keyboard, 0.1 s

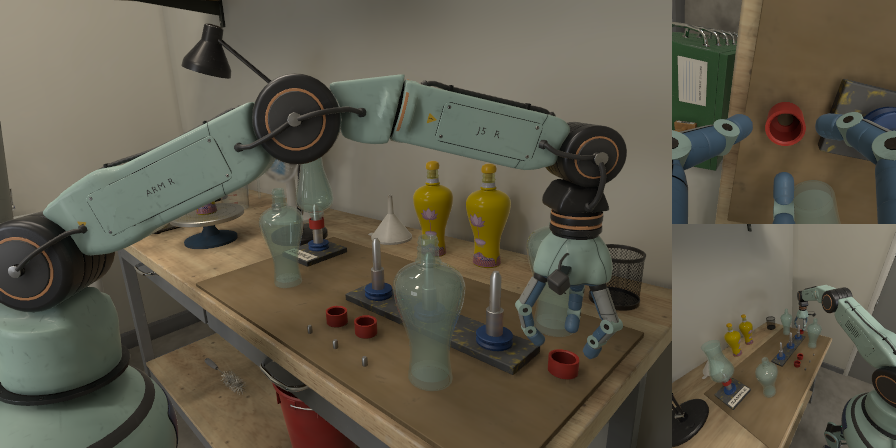R 294 350 551, 0 100 -1, -40 1 91, 56, tips 0 -36 147, 31 18 147, -32 18 147. Base. Camera 419, -2 29 96, 100 7 0

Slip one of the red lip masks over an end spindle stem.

> a1 f13 x1 thumb 0 3 0 index -2 -1 0 middle 2 -1 0
